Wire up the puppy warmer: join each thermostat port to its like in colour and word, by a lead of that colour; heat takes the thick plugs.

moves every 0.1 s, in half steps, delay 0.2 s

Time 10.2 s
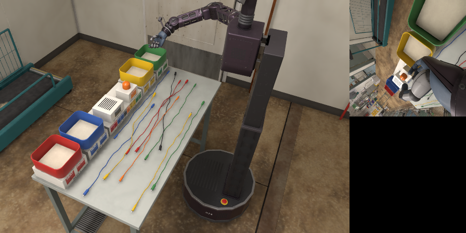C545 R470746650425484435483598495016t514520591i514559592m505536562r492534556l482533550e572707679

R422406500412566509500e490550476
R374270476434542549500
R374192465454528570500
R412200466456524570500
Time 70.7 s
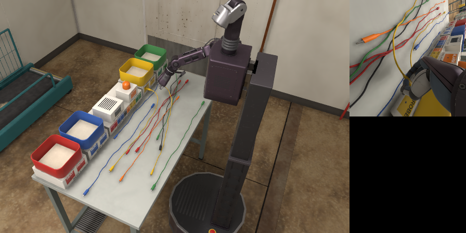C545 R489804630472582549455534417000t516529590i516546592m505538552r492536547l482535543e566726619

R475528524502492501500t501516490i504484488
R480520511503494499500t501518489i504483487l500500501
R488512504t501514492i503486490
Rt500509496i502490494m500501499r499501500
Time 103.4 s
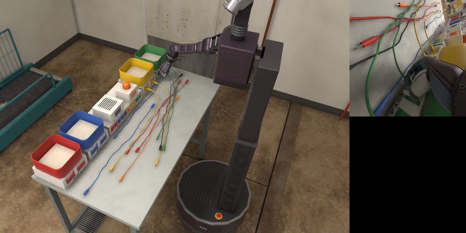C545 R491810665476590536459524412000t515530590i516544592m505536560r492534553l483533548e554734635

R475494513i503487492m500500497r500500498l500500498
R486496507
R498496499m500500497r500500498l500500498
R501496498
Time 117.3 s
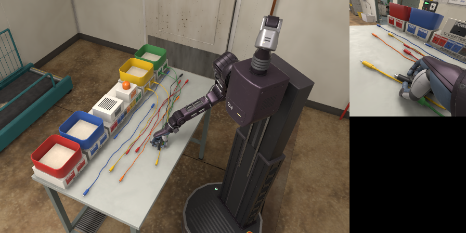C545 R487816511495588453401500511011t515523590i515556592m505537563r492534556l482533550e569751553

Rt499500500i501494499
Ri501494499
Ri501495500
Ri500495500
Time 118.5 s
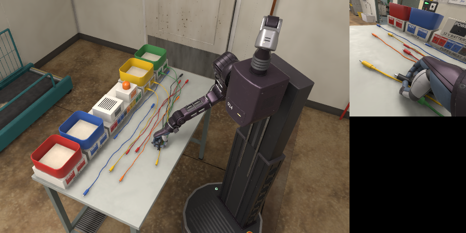C545 R487816511495588453401500511003t516525590i516546592m505537558r492533552l483533547e569751554

R499490502m500500497r500500498
R498476506500502500500r500501498l500500498
R497462512500506500500t500512494i503487492m500500498l500501498
R493456521500516500500t500509496i502491495m500501498r500501498
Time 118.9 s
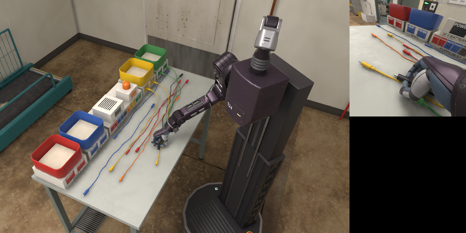C545 R487814512495588453401500512003t516526591i516546592m506537555r492534549l482533544e570750554

R485456531499528497500
R476460538500540496500r500501499l500501499
R470468542499550493500i502490494e514524445
R468474545499556493500t500511495i502489493r499501500e502522453
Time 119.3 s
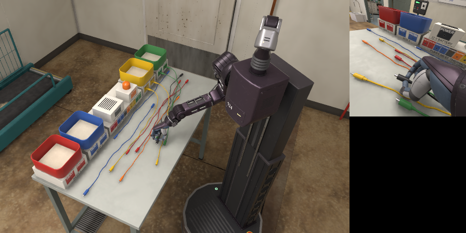C545 R484806518488588454404502528004t515526591i516546593m506538553r492535547l482535543e574751551

R466476546499558493500t500513494i502487492r499501500e488518467
R466480546496558494500t501514493i502485490e478516476
R466486546496558494500t502516492i503484489e469514481
R468492545496558494500t502513493i502486491e462512487
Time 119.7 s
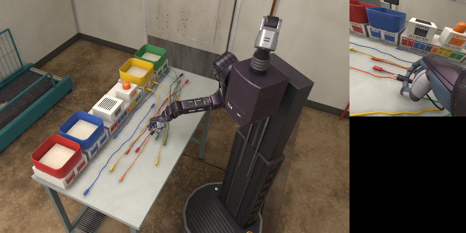C545 R477801527476588459422507562004t515526591i516546593m506538553r491536547l482535542e573755543

R466496545496558494500t501509496i502490494r500501499e456510492
R466498545495556496500t501510495e451510486
R466500545495556496500t501509496i502491494e447508487
R466502545494558498500e446508480
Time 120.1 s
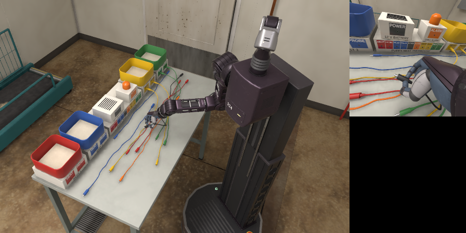C545 R470800537465588468452512587004t515526591i515546593m506538553r491536547l482535542e565757541

R466502545494558498500i502490494
R466504545493558497500t501510495
R466508545492558499500t501512494i502488492
R465512542494556500500t501514493i502486491
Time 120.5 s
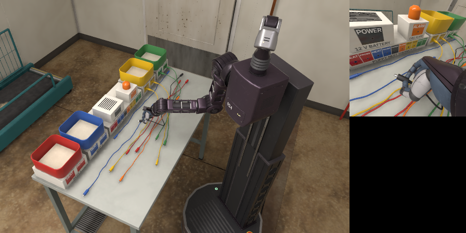C545 R463801547456588479489518598004t515526591i516546593m506538553r491537547l482535542e554759535

R465514542494556500500t501515492i502485489
R464516541496550500500t502517491i503484488
R461520538496542500500t502518490i503483487e423484472
R462524530497530501500e429482473
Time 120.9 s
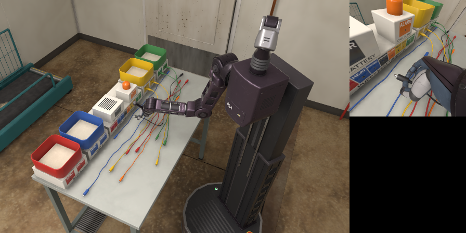C545 R456804556451587493526523594004t515526591i516546593m506538553r491537546l482535542e539758528

R466526519497520501500e437480479
R476522512500510500500
R484514508500506500500
R491506505t502515492i503485490
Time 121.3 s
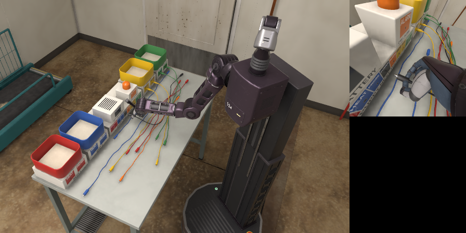C545 R449809561450587499540524588004t515526591i516546593m506538553r491537546l482535542e527755524

Rt501510495i502489493
R501500498t501509496i502491494
hold
hold
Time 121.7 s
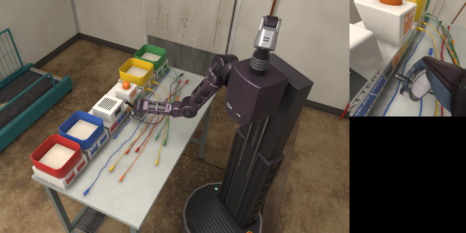C545 R448810562450587499541524588004t515526591i515546593m506538553r491537546l482535542e525754525

hold
hold
R503498499
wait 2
R499498502
R493496506501500503500
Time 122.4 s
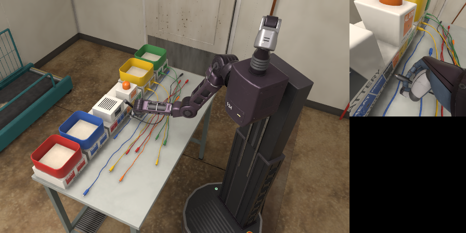C545 R448810562450587499541524588004t515526591i516546593m506538553r491537546l482535542e525754525

R489496506
R489498506
R490498504
R492498503
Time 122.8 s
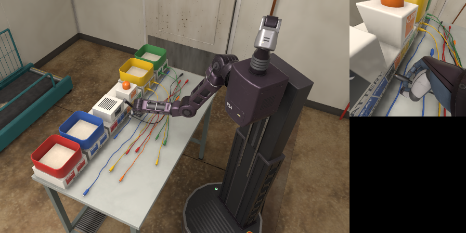C545 R446809563449586500541524588004t515526591i516546593m506538553r491537546l482535542e524753525

R493498501
R495498502
hold
R497498501i502490494
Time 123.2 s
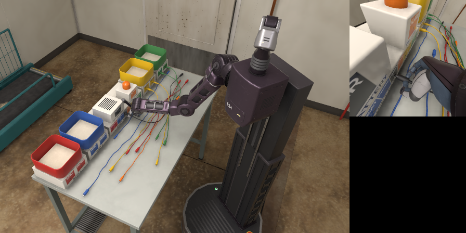C545 R444809564449586500541524588004t515526591i516546592m506538553r491537546l482535542e522752526

Rt502511495i502488493
Rt503513494i503487492
Rt503515492i503485490
R493498501t503519489i504481486l500500501
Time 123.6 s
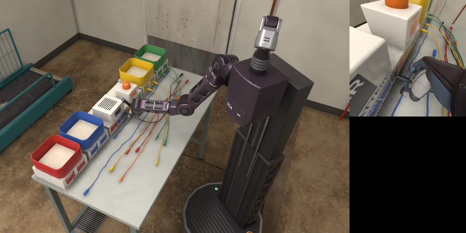C545 R444809564449586500541524588004t515526591i516546593m506538553r491537546l482535542e521752526

R486498503498500499500t503521488i505481485
R478496506
R473494508500500500500i505480485
R474494506t505520488
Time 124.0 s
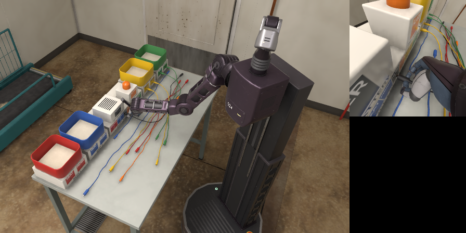C545 R443810564450587499541525588003t514526590i515546593m506538553r491537546l481535543e519750527

Rt505520488i505480484
R488498504
R492498503
R495498502
